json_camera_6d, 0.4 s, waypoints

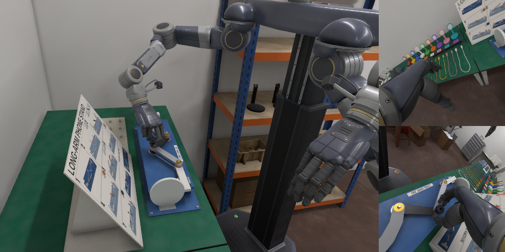R -131 52 984, -6 88 47, 66 39 -64, 35, tips 15 21 125, 24 71 126, 6 71 126, -10 42 58, -22 40 54. L 248 112 536, -6 88 47, 86 -19 47, 96, tips 15 12 123, 21 -106 124, 4 -106 125, -13 -107 122, -28 -104 102. Base. Camera 613, 6 -88 -47
{"right": {"position": [-0.131, 0.052, 0.984], "rotation": [0.747, -0.269, 0.608, 0.662, 0.387, -0.642], "gripper": 0.035, "thumb": [0.015, 0.021, 0.125], "index": [0.024, 0.071, 0.126], "middle": [0.006, 0.071, 0.126], "ring": [-0.010, 0.042, 0.058], "little": [-0.022, 0.040, 0.054]}, "left": {"position": [0.248, 0.112, 0.536], "rotation": [-0.499, -0.431, 0.752, 0.865, -0.187, 0.466], "gripper": 0.096, "thumb": [0.015, 0.012, 0.123], "index": [0.021, -0.106, 0.124], "middle": [0.004, -0.106, 0.125], "ring": [-0.013, -0.107, 0.122], "little": [-0.028, -0.104, 0.102]}, "base": [0.000, 0.000, 0.000]}

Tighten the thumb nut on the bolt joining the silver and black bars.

{"right": {"position": [-0.130, 0.053, 0.984], "rotation": [-0.039, -0.472, 0.881, 0.997, 0.037, 0.063], "gripper": 0.034, "thumb": [0.015, 0.022, 0.125], "index": [0.024, 0.072, 0.126], "middle": [0.006, 0.072, 0.126], "ring": [-0.010, 0.040, 0.066], "little": [-0.021, 0.039, 0.059]}, "left": {"position": [0.248, 0.113, 0.536], "rotation": [-0.498, -0.431, 0.752, 0.865, -0.188, 0.466], "gripper": 0.096, "thumb": [0.015, 0.012, 0.123], "index": [0.021, -0.106, 0.124], "middle": [0.004, -0.106, 0.125], "ring": [-0.013, -0.107, 0.122], "little": [-0.028, -0.104, 0.102]}, "base": [0.000, 0.000, 0.000]}
